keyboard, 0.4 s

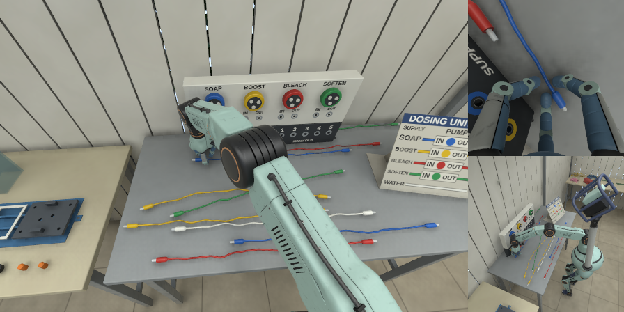R -115 660 574, 7 99 10, -82 12 -56, 23, tips 0 -18 147, 17 9 146, -17 10 147. Base. Head -6 49. Camera 676, 0 75 66, 100 0 0

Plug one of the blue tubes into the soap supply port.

> a1 f1 s1 x13 thumb 0 6 0 index -4 -2 0 middle 4 -2 0
